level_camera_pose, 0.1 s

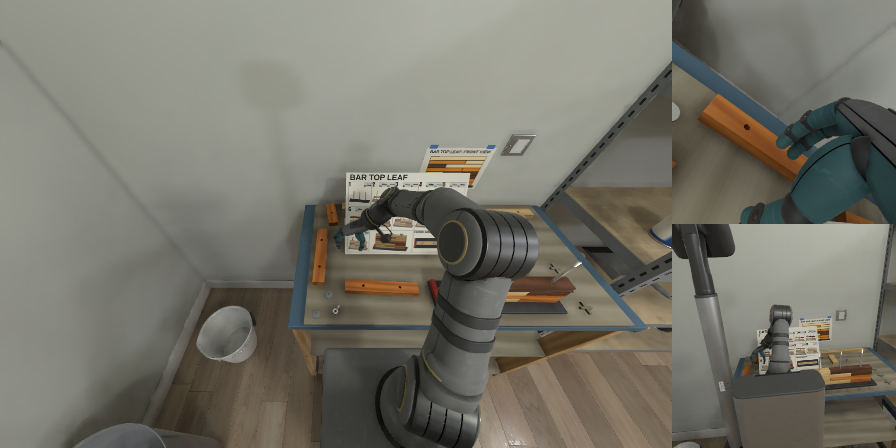R 45 577 439, -1 100 -6, -98 1 18, 54, tips 13 6 104, 18 72 106, 4 72 105. Base. Head 0 47. Camera 713, 0 73 68, 100 0 0
R511644360499600494402501518054t500500500i500500500m500500500 B500500500 E500500

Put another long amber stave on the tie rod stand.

R496647367500600499400500504054t500499500
